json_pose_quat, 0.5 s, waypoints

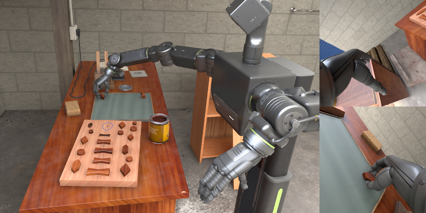R 511 -634 28, 0 -1 -100, 97 23 0, 23, tips 13 21 104, 20 58 105, 5 56 105, -8 33 56, -18 32 50. L 353 445 273, 0 0 -100, -100 0 0, 81, tips 13 10 103, 18 -89 104, 3 -90 105, -11 -90 102, -24 -88 86. Base. Camera 640 907 720, -25 -86 -44, -96 26 4
{"right": {"position": [0.511, -0.634, 0.028], "rotation": [0.002, 0.619, 0.786, -0.002], "gripper": 0.023, "thumb": [0.013, 0.021, 0.104], "index": [0.020, 0.058, 0.105], "middle": [0.005, 0.056, 0.105], "ring": [-0.008, 0.033, 0.056], "little": [-0.018, 0.032, 0.050]}, "left": {"position": [0.353, 0.445, 0.273], "rotation": [0.001, 0.707, -0.707, -0.001], "gripper": 0.081, "thumb": [0.013, 0.010, 0.103], "index": [0.018, -0.089, 0.104], "middle": [0.003, -0.090, 0.105], "ring": [-0.011, -0.090, 0.102], "little": [-0.024, -0.088, 0.086]}, "base": [0.000, 0.000, 0.000]}

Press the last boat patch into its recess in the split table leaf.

{"right": {"position": [0.510, -0.634, 0.028], "gripper": 0.011, "thumb": [0.013, 0.025, 0.104], "index": [0.020, 0.050, 0.105], "middle": [0.005, 0.051, 0.105], "little": [-0.017, 0.032, 0.050]}, "left": {"rotation": [0.002, 0.707, -0.707, 0.000]}}
